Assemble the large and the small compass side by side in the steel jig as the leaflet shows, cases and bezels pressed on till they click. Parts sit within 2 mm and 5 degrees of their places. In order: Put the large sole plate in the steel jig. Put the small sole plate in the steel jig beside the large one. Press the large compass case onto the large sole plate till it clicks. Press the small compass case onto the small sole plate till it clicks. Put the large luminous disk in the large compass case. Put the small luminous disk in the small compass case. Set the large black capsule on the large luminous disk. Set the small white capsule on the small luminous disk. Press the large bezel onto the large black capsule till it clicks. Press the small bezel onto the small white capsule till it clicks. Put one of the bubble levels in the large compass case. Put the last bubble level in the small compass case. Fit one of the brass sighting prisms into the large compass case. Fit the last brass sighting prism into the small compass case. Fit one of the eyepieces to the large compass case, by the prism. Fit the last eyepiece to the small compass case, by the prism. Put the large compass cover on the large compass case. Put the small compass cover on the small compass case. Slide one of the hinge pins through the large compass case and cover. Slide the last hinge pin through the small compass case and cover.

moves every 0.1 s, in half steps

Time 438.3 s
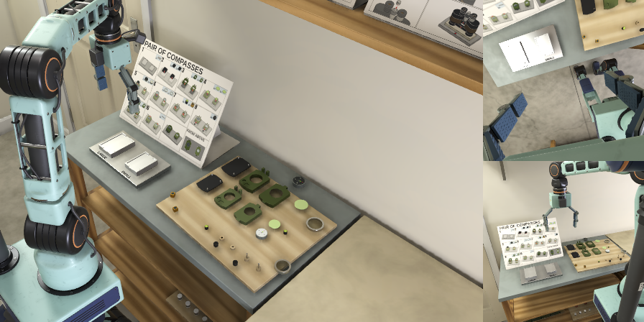C540 R424700546500600500569500428138e410626459

hold
B504503500
B512510500
B520517500
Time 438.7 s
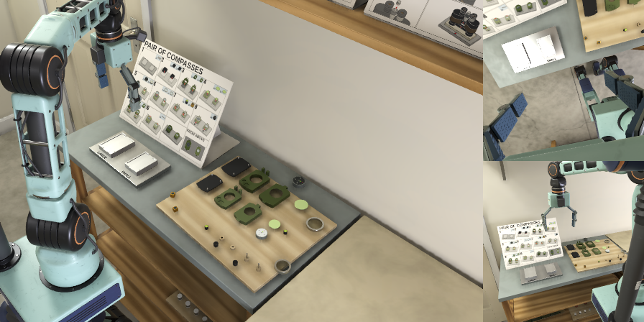C540 R424700550500600500569500428138e410626462

B524520500
B520516500
B510508500
hold
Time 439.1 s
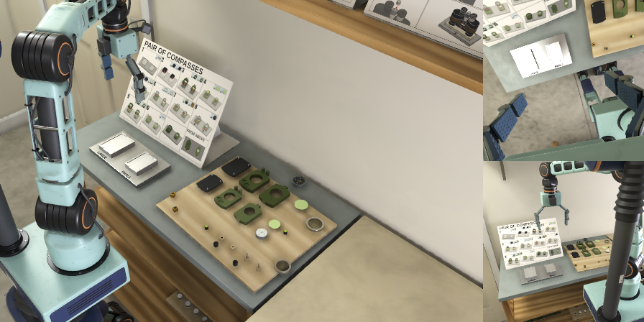C540 R425701560500600499569500428138e411626473

hold
hold
hold
hold
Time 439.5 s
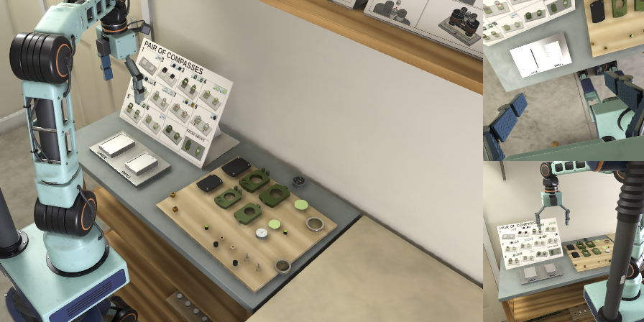C540 R425700559500600500569500428138e411626472

R510508498500500500460
R522518496500500500460
R543532490500500500460
R561544486500500500460
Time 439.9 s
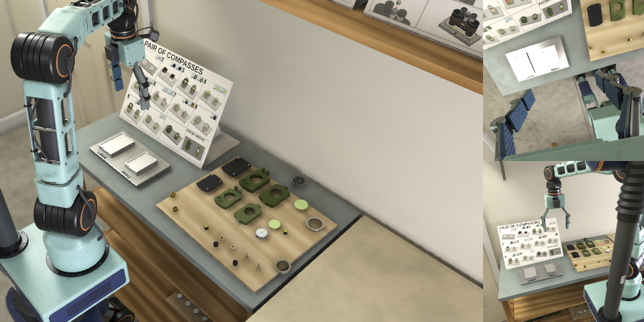C540 R432706557500600500570500428107e412626472

R573554485500500500468
R581560482
R585562481
R585562481
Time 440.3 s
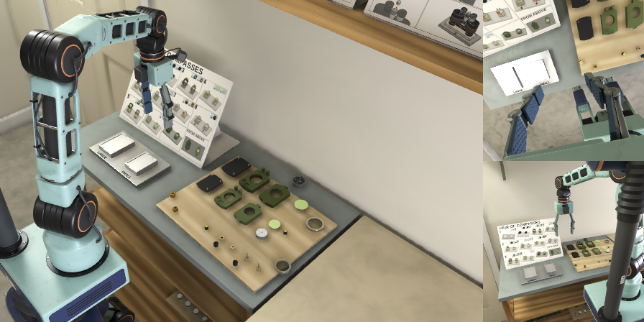C540 R450719554499600499570500428082e415627475

R585562481
R583562482
R584562483
R584564485
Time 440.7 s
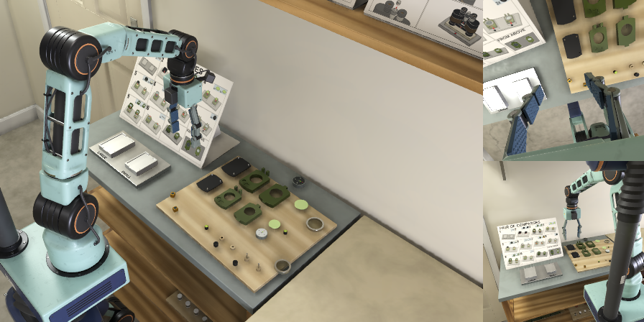C540 R469733550499600499570500428082e422629483

R583564494
R582564507501500497500
R578566524
R572566539
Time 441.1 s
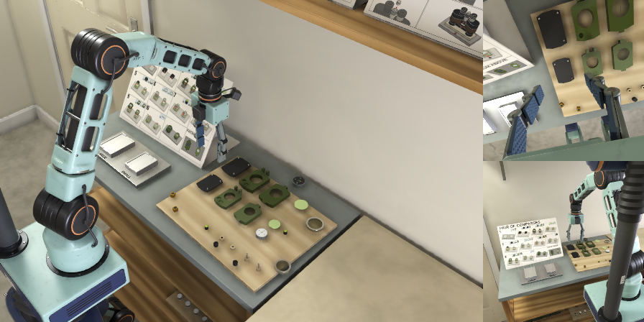C540 R487748553499600499570500428082e433636494

R567562552
R559558559
R552554559
R546548553
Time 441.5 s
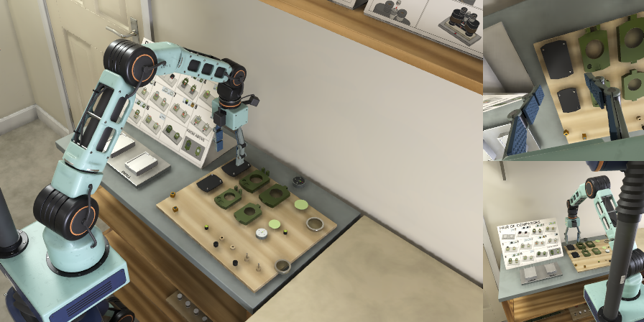C540 R499761566499600499570500428082e445649508

R533536541
R521526528
R511516517
R505510509
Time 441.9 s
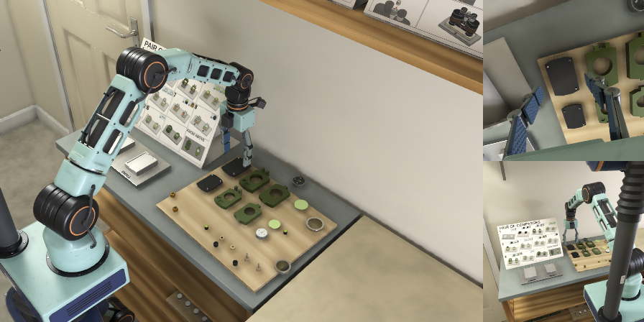C540 R504766571500600499569500428082e449657513

hold
hold
hold
hold
hold
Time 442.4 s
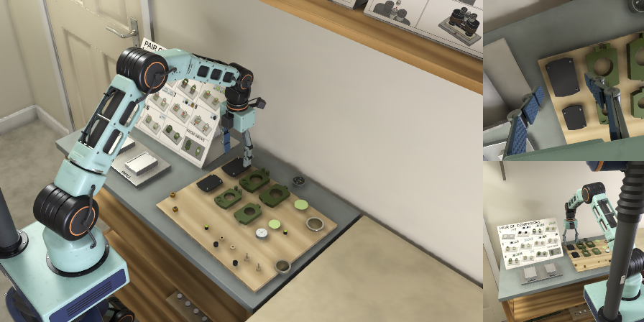C540 R504766571500600500569500428082e450657513

R500508500500500500489
R500516500
R500526500
R500532500498500501500
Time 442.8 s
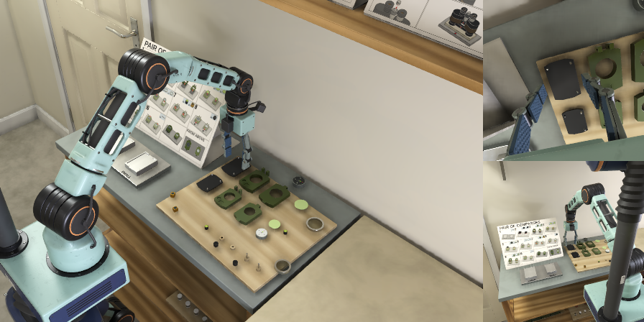C540 R503771571500600500569500428071e450658514

R500528500
R501522502
R500514500
R500508500
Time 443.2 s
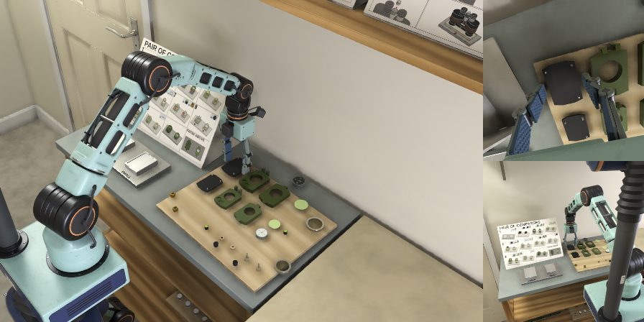C540 R504775571500600499569499428071e451661516

hold
hold
R500500500500500500482
hold
hold
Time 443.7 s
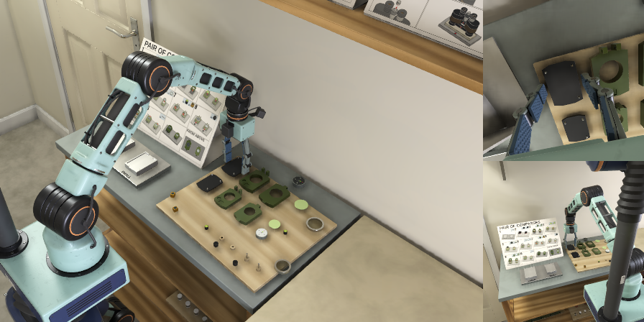C540 R504775571500600499569500428065e452661516

hold
hold
hold
R500500500500500500492
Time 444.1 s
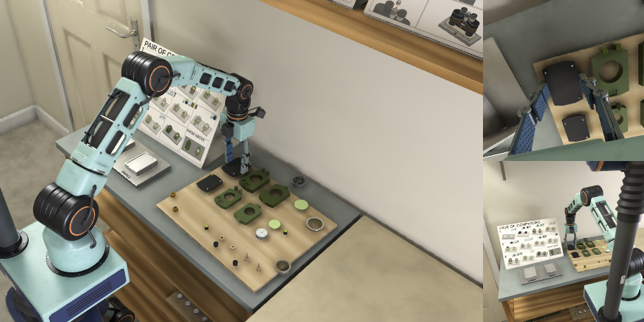C540 R504775571500600499569500428059e452661516

hold
hold
R500488500
R499474498
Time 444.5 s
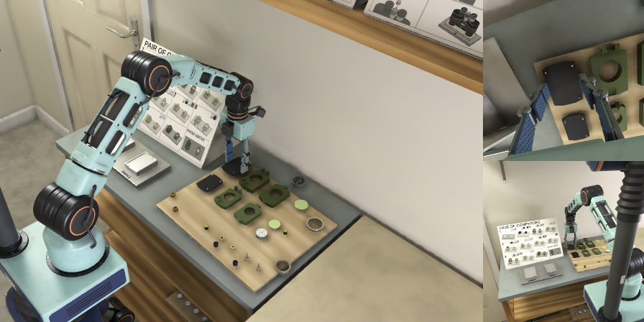C540 R504773571500600499569500428059e451660516

R496450495
R487434488
R464442462
R442460438
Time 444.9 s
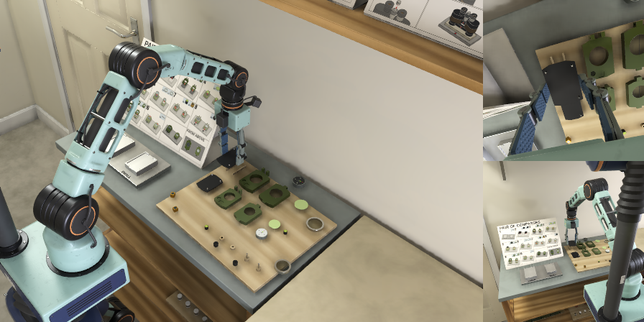C540 R498762565500600499569500428059e446652510

R431472430501498502500
R423478437
R412486459
R402488484
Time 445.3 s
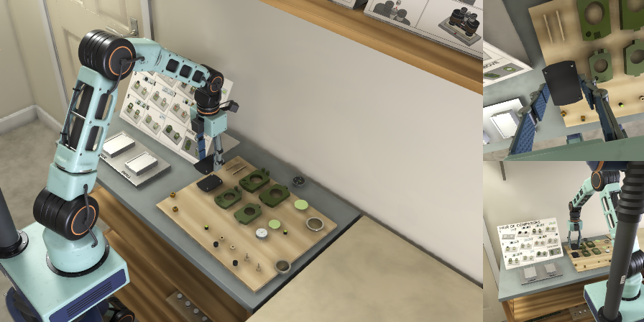C540 R480757553500600500570500429059e435638498

R401494514498498501500
R405498536
R410502549
R412502555
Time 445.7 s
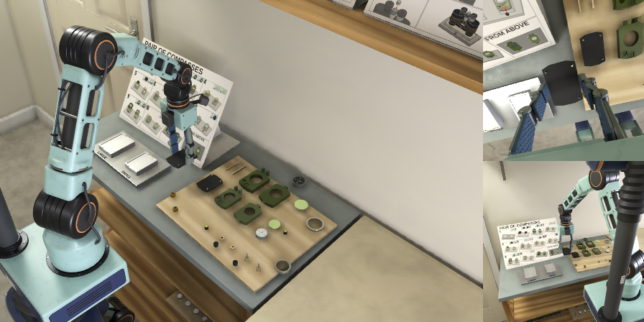C540 R459757561500600499571500429059e426635497

R411502557
R411502557
R412502555
R410502556500498500500e466510528
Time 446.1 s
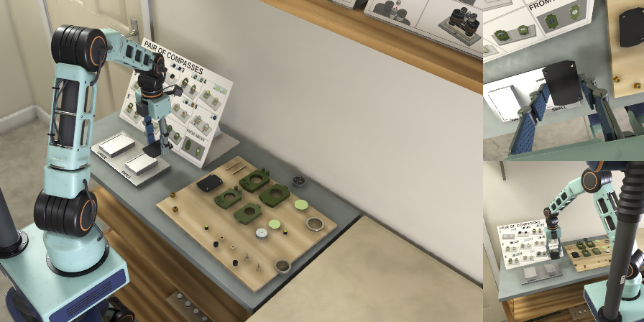C540 R440757573500600499571499429059e420637502

R410502556e464512529
R411502557503498501500e468516529
R412502555
R414502554
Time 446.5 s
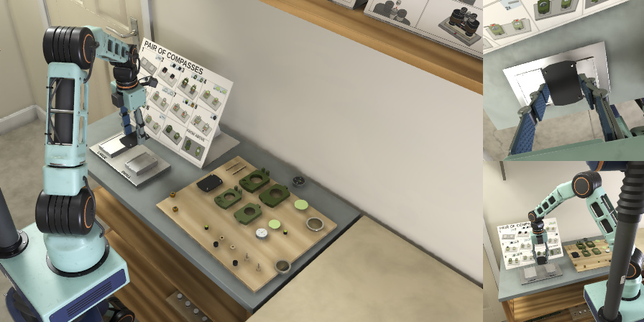C540 R419758585500600500572500430059e412641509

R414504554
R420510549
R443524536
R467538521
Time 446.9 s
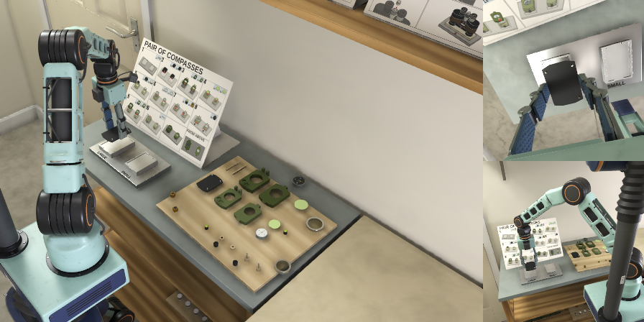C540 R404762594500600499572499430059e406647517

R488540509503498501500
R497530503
R499520498
R502512499
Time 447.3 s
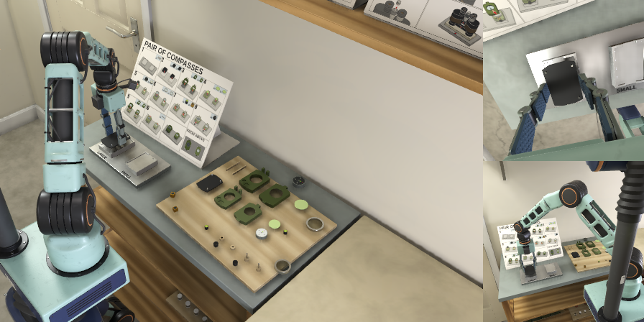C540 R403768594500600500572500431059e405649520

R502506499
hold
hold
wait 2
R501506502497500499500
